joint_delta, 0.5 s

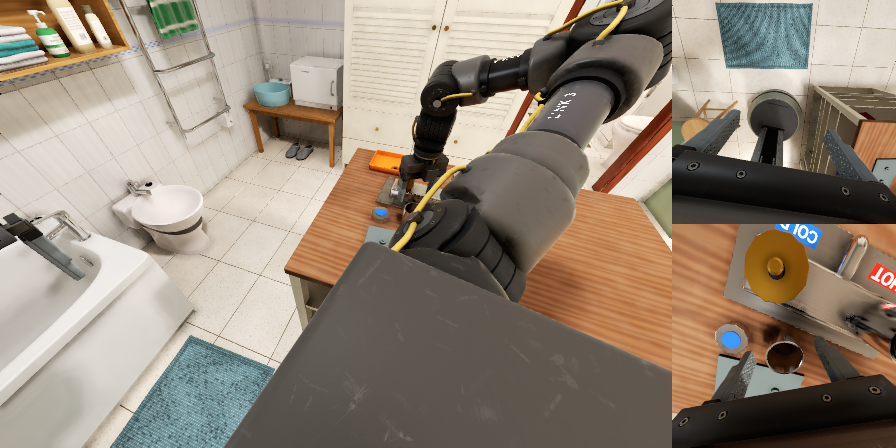R joints 40 120 -63 113 -63 13 139, 187 -666 87, 0 -1 -100, -72 -69 0, 78. L joints 151 -6 -135 100 -26 52 -158, 457 10 285, 0 0 -100, 0 -100 0, 110. Torso joints 705. Base. Head -59 46. Camera 91 -69 542, 36 -60 -72, -86 -52 0

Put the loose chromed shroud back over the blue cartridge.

R521517460559524474529500 L500500500501500499500500 B500500500
